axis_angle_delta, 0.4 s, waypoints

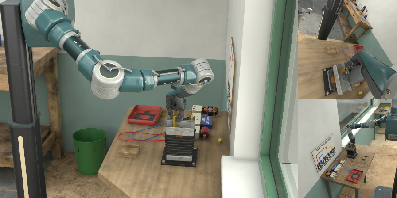R 517 -166 181, 1 1 -100, -67 74 0, 9, tips 15 29 124, 15 64 126, 7 43 74, -10 41 65, -22 39 59. Base. Camera 474 -1678 829, -3 93 -36, 100 4 0

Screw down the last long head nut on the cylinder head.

position: -0.1 -0.2 0.0; rotation: -0.08 0.02 1.00 6.7; gripper: 0.9; thumb: -0.1 0.0 0.0; index: 0.1 -0.1 0.0; middle: 0.0 0.0 0.0; ring: 0.0 -0.1 0.1; little: 0.0 0.0 0.0
base: 0.0 0.0 0.0
